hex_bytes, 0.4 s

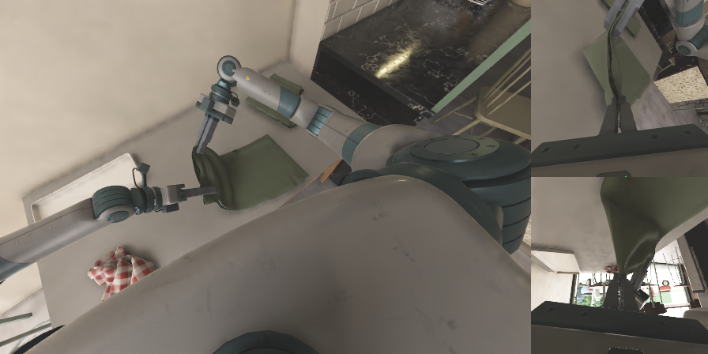R -219 497 335, -43 55 -71, 78 -17 -61, 5. L -185 573 218, 65 65 39, 73 -67 -9, 6. Base. Head -28 65. Camera 687, 0 91 42, 100 0 0

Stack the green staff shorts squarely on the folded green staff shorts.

8358077B380B77C7DAFFF84296482E99C7FE5BBF4F800800800800800
